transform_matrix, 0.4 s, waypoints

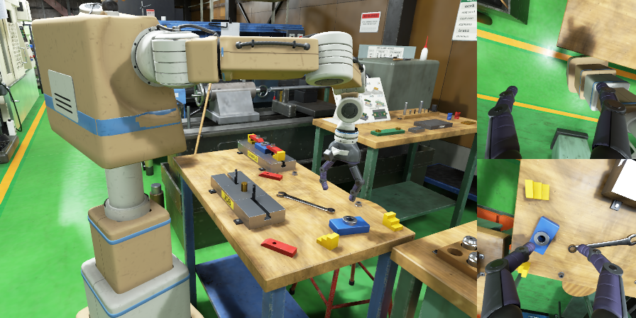R 445 -412 114, -1 0 -100, 4 100 0, 71, tips 0 -44 146, 0 43 146. L 325 399 240, 0 0 -100, 0 -100 0, 126, tips 0 75 146, 0 -74 147. Base. Camera -330 -846 520, 63 69 -35, 75 -67 1
right matrix: -0.999 0.040 -0.005 0.445 0.040 0.999 0.004 -0.412 0.006 0.003 -1.000 0.114; gripper: 0.071; thumb: 0.000 -0.044 0.146; index: 0.000 0.043 0.146
left matrix: 1.000 0.000 -0.001 0.325 0.000 -1.000 0.000 0.399 -0.001 0.000 -1.000 0.240; gripper: 0.126; thumb: 0.000 0.075 0.146; index: 0.000 -0.074 0.147
base: 0.000 0.000 0.000

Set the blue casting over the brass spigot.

right matrix: -0.872 0.489 -0.005 0.461 0.489 0.872 -0.001 -0.453 0.004 -0.003 -1.000 0.063; index: 0.000 0.044 0.146
left matrix: 1.000 0.000 -0.001 0.325 0.000 -1.000 0.000 0.399 -0.001 0.000 -1.000 0.241
